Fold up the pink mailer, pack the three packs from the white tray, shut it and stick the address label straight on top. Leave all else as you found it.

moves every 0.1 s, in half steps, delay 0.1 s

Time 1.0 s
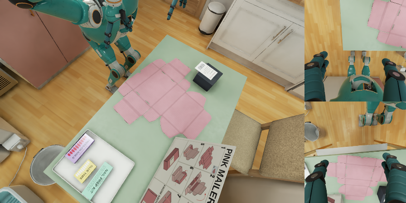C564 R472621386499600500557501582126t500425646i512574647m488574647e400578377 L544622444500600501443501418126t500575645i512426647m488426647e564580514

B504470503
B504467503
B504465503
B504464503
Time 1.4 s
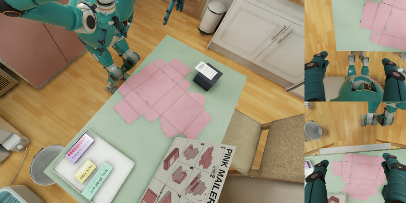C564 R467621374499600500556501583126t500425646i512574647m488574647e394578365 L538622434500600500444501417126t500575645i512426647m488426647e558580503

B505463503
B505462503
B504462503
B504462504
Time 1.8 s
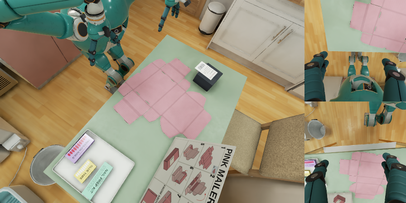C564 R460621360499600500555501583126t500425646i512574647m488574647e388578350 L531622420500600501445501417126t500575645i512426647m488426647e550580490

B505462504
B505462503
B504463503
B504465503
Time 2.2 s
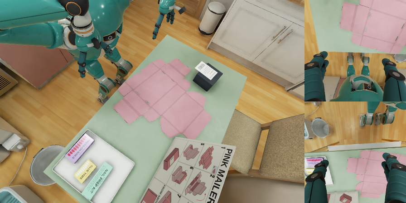C564 R454621345499600500554501584126t500425646i512574647m488574647e382578335 L524622406500600501446501416126t500575645i512426647m488426647e543580476

B504466503
B504468503
B504471503
B503474502
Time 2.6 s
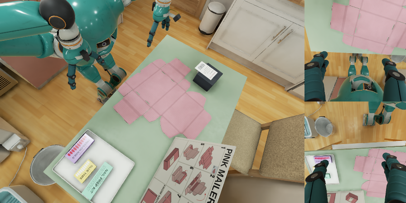C564 R447622330499600500554501584126t500425646i512574647m488574647e375578318 L517622392501600501446501416126t500575645i512426647m488426647e534580461

B502477502
B502479502
B502483501
B502486501
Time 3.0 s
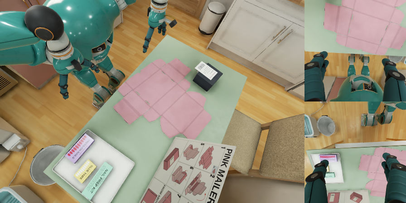C564 R444621323499600500553501585126t500425646i512574647m488574647e372578311 L513621385501600501447501415126t500575645i512426647m488426647e531580455

B501490501
B501494501
hold
hold
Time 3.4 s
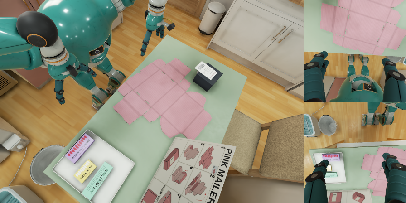C564 R442622318499600500553500585126t500425646i512574647m488574647e371578307 L511622381501600501447501415126t500575645i512426647m488426647e529580451

hold
hold
hold
hold
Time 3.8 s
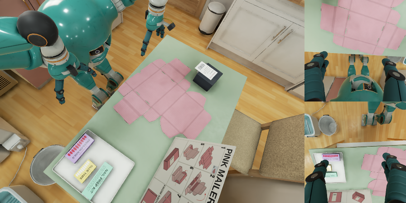C564 R443621319499600500553501585126t500425646i512574647m488574647e371578307 L512622381501600501447501415126t500575645i512426647m488426647e529580451

hold
hold
R500500498500498500500
R500500492500496498500
R501502486501490494500e494514490
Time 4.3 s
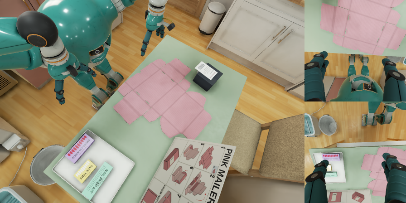C564 R443621318500600500552500586126t500425646i512574647m488574647e371579306 L512622381500600501447501415126t500575645i512426647m488426647e529580451

R503504478502484492500e491520486
R505506472502480492500e493526480
R507508465500474490500e492534475
R508512459501468488500e493540471
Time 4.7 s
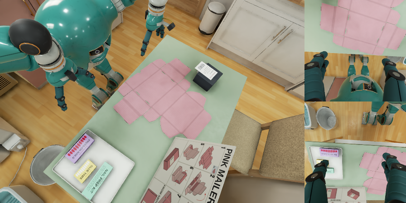C564 R443622313505600502540496591126t500425646i512574647m488574647e369583303 L512622381500600501447501415126t500575645i512426647m488426647e529580451

R512514458501464486500e495546468
R517520457499458485500e501554463
R523526454497452485500e511556462
R531530456496448485500
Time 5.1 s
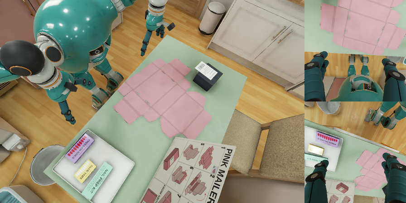C564 R448627303516599506506493600126t500425646i512574647m488574647e369596294 L512621381501600501447501415126t500575645i512426647m488426647e529580451

R540536462493442486500
R549538469491436486500e541566459
R556542474489434487500e547554466
R565540485483430486500e559550469
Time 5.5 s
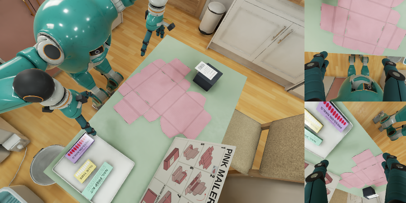C564 R458635295523597510460500592126t500425646i512574647m488574647e377610285 L512622381501600501447501415126t500575645i512426647m488426647e529580451

R573540495481426487500e571548472
R579538505478424489500e577542478
R583534514475424492500e586532484
R585528523473422491500e588520493
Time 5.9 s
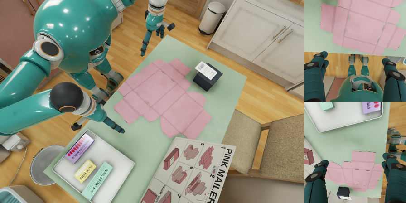C564 R475643296525597509418516554126t500425646i512574647m488574647e394619280 L512621381501600501447501415126t500575645i512426647m488426647e529580451

R585522531471422493500e589514497
R583518539468424494500e588506503
R580512542468428496500e584496508
R574510543468432496500e579494513
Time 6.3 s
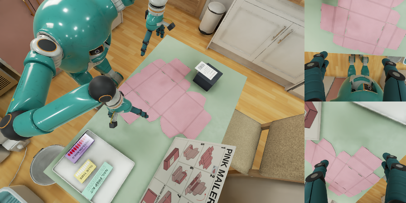C564 R491647303525597503403525503126t500425646i512574647m488574647e409621280 L512621381501600501447501415126t500575645i512426647m488426647e529580451

R568504543467436498500e576488518
R559498543467440498500e567484520
R552498541469446499500e561482521
R543498535473454502500e553486521
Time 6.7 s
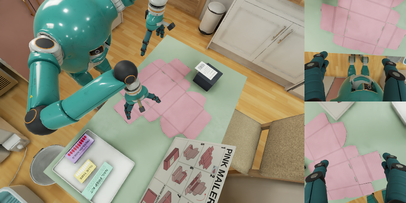C564 R505648312527596492414520453126t500425646i512574647m488574647e426618284 L512621381501600501447501415126t500575645i512426647m488426647e529580451

R536494529477462501500e544484523
R529496526482470500500e529486515
R520498519485478501500e525490514
R512496511489486502500e516490510
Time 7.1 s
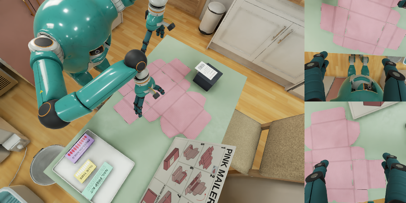C564 R513647318529594483430509429126t500425646i512574647m488574647e436615289 L512621381501600501447501415126t500575645i512426647m488426647e529580451

R505500503
R502498500
hold
hold
R520520495t500508500i500492500m500492500 L529522482495504497500t500492500i500509500m500509500
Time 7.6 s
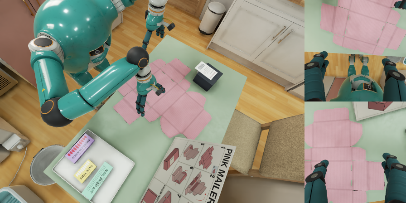C564 R514647318529594481433506426126t500425646i512574647m488574647e438614290 L512621381501600501447501415126t500575645i512426647m488426647e529581451

R542540488t500512500i500488500m500488500 L558544465491506494500t500488500i500512500m500512500
R551552484500498500500t500511500i500489500m500489500 L570556459490508491500t500489500i500511500m500511500
R551548484t500509499i500490499m500490499 L568554459490508491500t500491499i500511499m500511499e516528492
R549548485t500507500i500489500m500489500 L566552458490508491500t500493500i500504500m500504500e514526493
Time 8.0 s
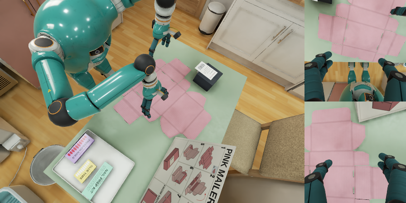C564 R521654316529594482433506426110t500436646i512563647m488563647e442618291 L522629375504600496444499417110t500564646i512437647m488437647e532586450

R545544486t500506500i500489500m500489500 L568552459488508491500t500494500i500504500m500504500
R527530492t500506500i500488500m500488500 L568554459488508491500t500502501i500503501m500503501
R511508498t500507500i500489500m500489500 L568552459488508489500t500494502i500510501m500510501
Rt500507500i500489500m500489500 L567552461488508489500t500498500i500501500m500501500
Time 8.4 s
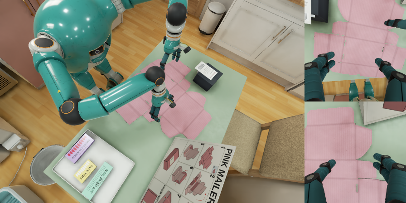C564 R530662314529594482433506426089t500444646i512550647m488550647e446622294 L536641366510599487438496421098t500558646i512443647m488443647e535592447

Rt500508500i500495500m500495500 L567552461488508491500t500492500i500505500m500505500
Rt500508500i500495500m500495500 L568554459488508491500t500501498i500496499m500496499
Rt500509500 L568554459488508491500t500502499
Rt500498500i500499500m500499500 L568552459490508491500e505534479
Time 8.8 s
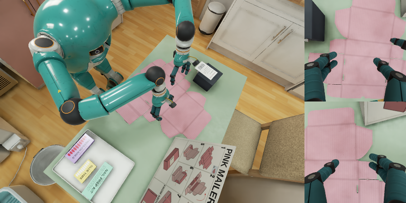C564 R530662314530594482433507426071t500453646i512541647m488541647e446622294 L551652357515597479433494426088t500553646i512448647m488448647e538601444

Rt500504499i500494499m500494499 L563548462490506491500e504532476
Rt500503500i500499500m500499500 L539530476494504492500e502522490
Ri500499500m500499500 Le501506496
Ri500499500m500499500 L500500500498500500500
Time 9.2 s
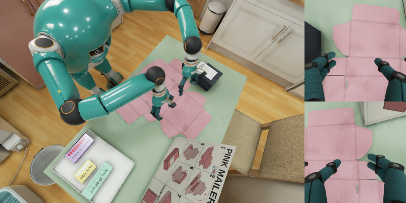C564 R530662314530594482433507426063t500457645i512537646m488537646e446622294 L564662349519594472429494429095t500556646i512445647m488445647e539607439

Rt500510499i500493499m500493499
R501504496t500502500i500501500m500501500 L502502499
R507528487500502500500 L512518493
R511552478500504500500t500497500 L524534487500502500500
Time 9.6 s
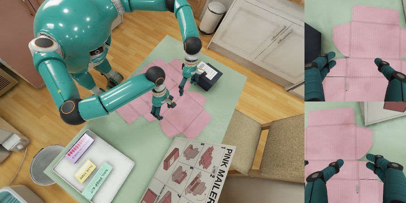C564 R530663313530594482433507426053t500464645i512534646m488534646e446622294 L564662349519594471429493430095t500556646i512445647m488445647e539607439

R511554482i500502500m500502500 L526542486
R506542491 L519538488500502500500
R502534499 L510530494
R500530500 L502526499
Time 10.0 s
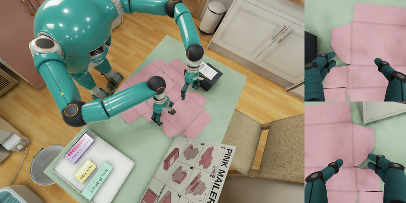C564 R532673310529594481432507427060t500461645i512538647m488538647e446627294 L569670346519594471428493431095t500556646i512445647m488445647e539613435

R500518500 L500524500
L500522500
R500512500m500500501 L502516500
hold
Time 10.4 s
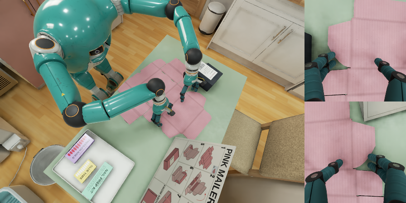C564 R532675310529594481432506427060t500461645i512538646m488538646e446629294 L569675346519594471428493431095t500556646i512445647m488444646e539615435

hold
R494506507m500501502 L497504505
R489500512 L491500510m500500501
hold
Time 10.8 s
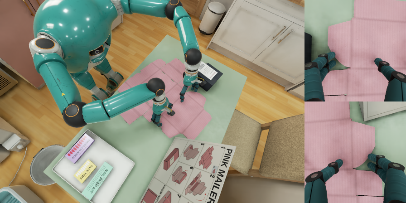C564 R531675311529594481432506427060t500461645i512538646m488538646e446628293 L568675347520594471428494431095t500556646i512445647m488444646e539615436

L497500503
hold
Lm500501500
B499500500
Rm500501500 B490502500
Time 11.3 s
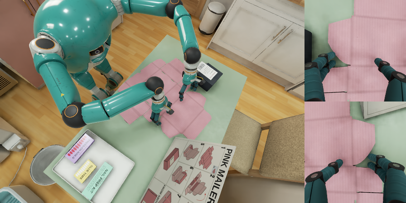C564 R531675311529594481432506427060t500461645i512538646m488538647e446628293 L568675347519594471428493431095t500556646i512445647m488444647e539614437

R498502501 B476506500
B462509500
L494500507 B454510500
L497500503m500501500 B456509500
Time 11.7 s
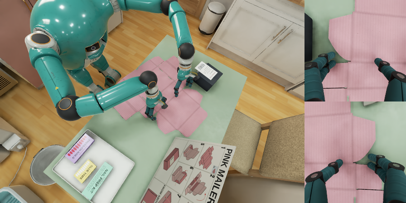C564 R522675320529594481432506427060t500461645i512538646m488538647e439628300 L559675356519594471428494431095t500556646i512445647m488444647e533614443

Rm500501500 B468507500
B485504500
Rm500500499
Lm500499500
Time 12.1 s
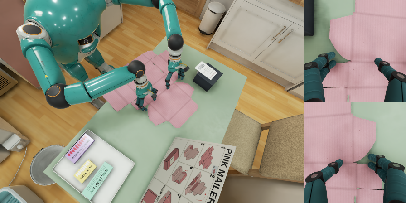C564 R513675329530594481432507427061t500461645i512538646m488539647e428629310 L550674365519594471428493431095t500556646i512445647m488445647e522615454

Rm500499500
hold
hold
hold
R498500508500494500500 L489500518500492500500
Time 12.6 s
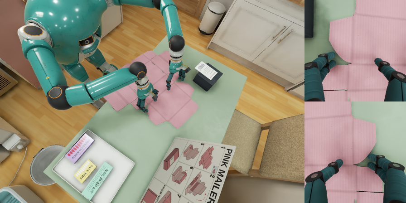C564 R514675328529594481432507427060t500461645i512538646m488538647e429629310 L551675364519594471428493431095t500556646i512445647m488444647e523614454

R496502516500486500500 L477502534500486500500
R495502519500484500500 L472502540500482500500
R495502519500484500500 L470500538500482500500
R496502517500484500500 L471500536500482500500
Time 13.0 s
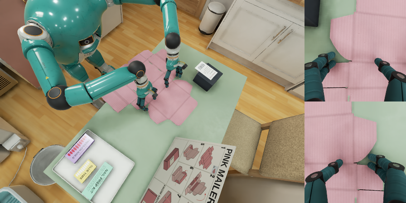C564 R513675331531594483438506422060t500461645i512538646m488538647e428629309 L547675370522594473435494425095t500556646i512444647m488444647e524612459

R494502517500484500500 L471502534500484500500
R491502518502486500500 L472502530500486502500m500501500
R490502516502488500500 L475502525501490502500
R491502510 L485502513
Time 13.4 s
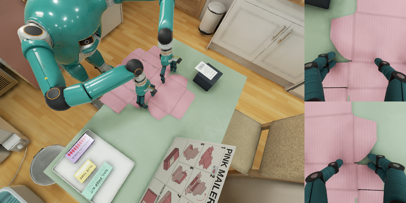C564 R512675335532594487448506415060t500461645i512538646m488538647e427629308 L540675378525594476445493417095t500556646i512444647m488444646e525610467

R497502503500498498500 L495500503500498500500
L500500500
hold
hold
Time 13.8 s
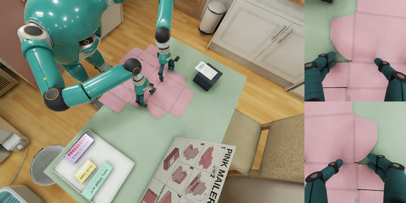C564 R511675336533594488450506413060t500461645i512538646m488538647e426629308 L539675379526594476446494416095t500556646i512444647m488444646e525609467

hold
L500502498m500501501
hold
Rm500499500
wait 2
R500480502502502500500 L502480500500500502500
R497458505506508501500 L503456503497494505500
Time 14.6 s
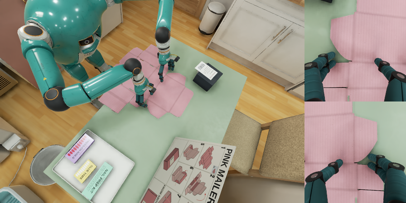C564 R511675336533594488450506413060t500461645i512538646m488538647e426629308 L539675379526594477446494416095t500556646i512444647m488444647e525609467

R483456520520528501500 L508448518491472520500
R466470539536552505500 L512456536485450536500m500500499e499486545
R460476548542564506500 L516460545481438543500m500499499
R460478548544564507500 L516458545481438545500
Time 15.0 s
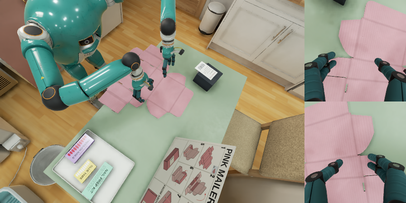C564 R506667342529596497429520433060t500461645i512538646m488538647e425627307 L540664384515595474472479406094t500556646i512444647m488445647e524606475

R459480550546564507500 L516460545482438547500m500499500
R458486554545564509500 L516462543483438545500
R458498562543564517500e491508496 L516472535489440547500
R460510571543562525500e498512500 L518480527494442552500
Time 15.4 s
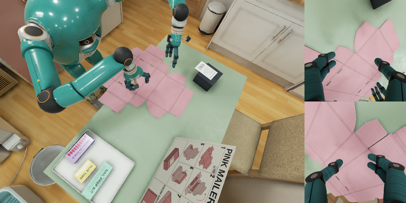C564 R496663354526595516406529482060t500461645i512538646m488538647e421629305 L543656393497593464527466410095t500556646i512444647m488444647e524607487

R461518575544560529500e498520500 L518488519497444555500
R461518575545560527500 L519490517499444555500
R459516574543560527500 L517490516501446554500
R460516571541556526500 L519492517501446554500
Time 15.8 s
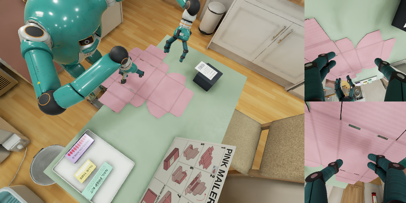C564 R489666369520592534404510527060t500461645i512538646m488538647e421632305 L546653397479588457568482429095t500556646i512444647m488444647e524608488

R475510543527534517500 L519492517499444555500
R492504515511512507500 L519494517499444555500
L515496514502448558500
L512500511504452561500
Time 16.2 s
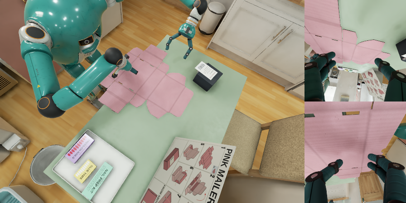C564 R483668379519587546415491552060t500461645i512538646m488538647e418636304 L550651400465576445592516464095t500556646i512444647m488444647e524612491

L508506508505458563500e501514502
L505512505506464567500
L501514502506466569500
L501516502506466569500
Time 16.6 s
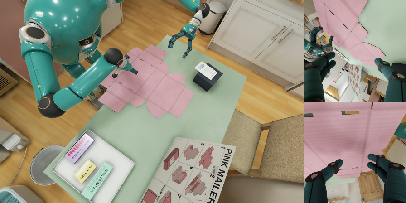C564 R483668379519587546415491552060t500461645i512538646m488538647e418637304 L551651402452559434580559495095t500556646i512444647m488444647e525615492

L501514504506464569500
L501514504506466569500
L501518504505468563500
L500524502506474551500
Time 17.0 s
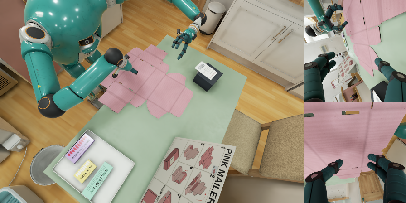C564 R483668379519587546415491552060t500461645i512538646m488538647e418637304 L551654402447535423538591515095t500557646i512444647m488444647e525623494

L500536502503486530500
L500544500
L500532500
hold
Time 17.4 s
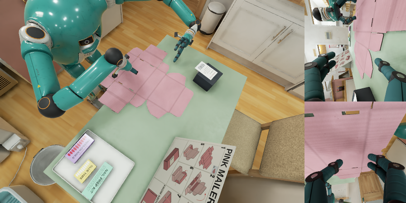C564 R483668379519587546415491552060t500461645i512538646m488538647e418637304 L551661403449524417512597521095t500556646i512444647m488444647e525628497

L500500500500500500500
hold
R502504499 L500500498
R507526496500502500500 L509500490500502500500
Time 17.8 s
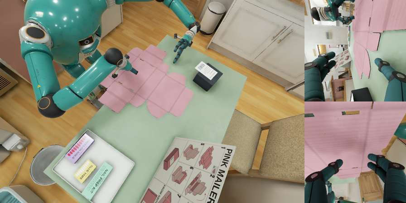C564 R483668379519587546415491552060t500461645i512538646m488538647e418637304 L551662403449524417512597521095t500556646i512444647m488444647e525629496

R512546493500504500500 L517500481500504500500
R512548495500504500500 L514502485
R504536499498502500500
R498522501495500495500
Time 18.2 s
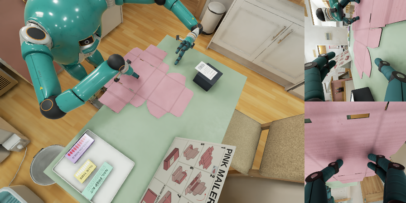C564 R486676378521587545416492554058t500463645i512538646m488538647e418640304 L554662400448524418513597520095t500557646i512444647m488444647e526630491

R496520501494500492500t500498501 L502500500
R496520501492500490500t500498501i500500501
R498520501490500489500
R498520501490500489500t500497501
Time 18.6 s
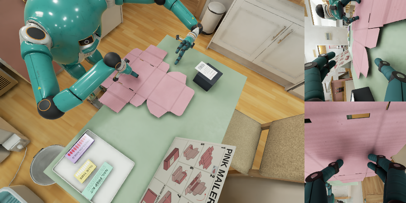C564 R485676378529587541416503554058t500462645i512538646m488538647e416640303 L554662400448524418513597520095t500557646i512444647m488444647e526630491

R498520501490500489500i500500502
R498520500490500489500
R498520500491500487500t500496501
R500520500491500487500
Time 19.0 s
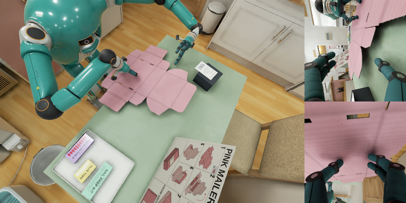C564 R485676378536586535417513554058t500462645i512538646m488538647e415640303 L554662400448524418513597520095t500556646i512444647m488444647e526630491

R500520500492500490500 L499502494
R502518499495500495500t500496501i500501502 L483502467
Rt500496501 L463502440
Rt500496501 L454500425e503490480
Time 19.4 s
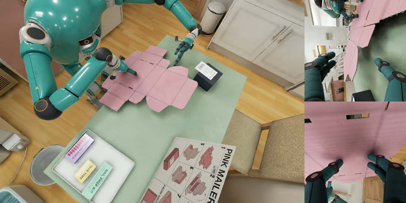C564 R484676379542585532418521553059t500462645i512537647m488538647e414640303 L549662393448524418513597520095t500556646i512444647m488444647e526630490

Rt500495501 L454502425
L454502425
Ri500502501 L459502430
R507520496506500510500e503502503 L475502457
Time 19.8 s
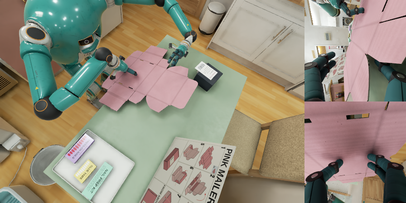C564 R484676379542585532418521553059t500462646i512537647m488538647e414640303 L539662378448524418513597520095t500556646i512444647m488444647e527630483

R509520496512500519500i500503501 L493502486499500498500
R510520494513500524500 L497500505491500487500
R507522496513500524500t500495501 L489498510483500477500
R507524498515500524500 L485496513480500472500
